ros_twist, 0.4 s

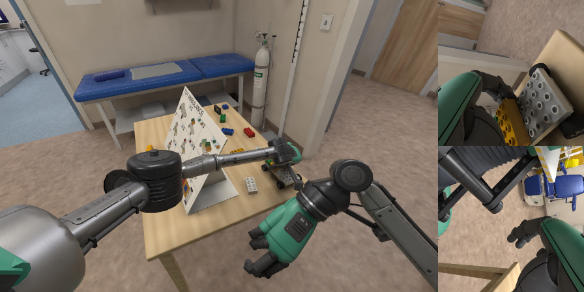R 331 19 143, 14 45 -88, -96 30 0, 76, tips 15 1 124, 24 92 125, 6 92 125, -10 40 66, -21 39 60. L 695 2 43, 37 34 -86, -68 73 -1, 60, tips 10 -5 124, 24 -80 125, 6 -80 125, -10 -43 56, -22 -42 51. Base. Head 20 32. Camera 144 31 557, 72 29 -63, 34 -94 -5

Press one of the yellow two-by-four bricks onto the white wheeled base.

right_twist: {linear: {x: 0.000, y: 0.000, z: 0.000}, angular: {x: 0.00, y: 0.00, z: 0.00}}
right_gripper: {position: 0.076}
right_thumb: {thumb_x: 0.000, thumb_y: 0.000, thumb_z: 0.000}
right_index: {index_x: 0.000, index_y: 0.000, index_z: 0.000}
right_middle: {middle_x: 0.000, middle_y: 0.000, middle_z: 0.000}
right_ring: {ring_x: 0.000, ring_y: 0.000, ring_z: 0.000}
right_little: {little_x: 0.000, little_y: 0.000, little_z: 0.000}
left_twist: {linear: {x: 0.000, y: 0.001, z: 0.001}, angular: {x: 0.00, y: 0.00, z: 0.00}}
left_gripper: {position: 0.072}
left_thumb: {thumb_x: 0.005, thumb_y: 0.017, thumb_z: 0.000}
left_index: {index_x: 0.000, index_y: -0.025, index_z: 0.000}
left_middle: {middle_x: 0.000, middle_y: -0.025, middle_z: 0.000}
left_ring: {ring_x: 0.001, ring_y: 0.004, ring_z: 0.005}
left_little: {little_x: -0.001, little_y: 0.003, little_z: 0.005}
cmd_vel: {linear: {x: 0.000, y: 0.000}, angular: {z: 0.000}}
head: {pan: 0.00, tilt: 0.00}
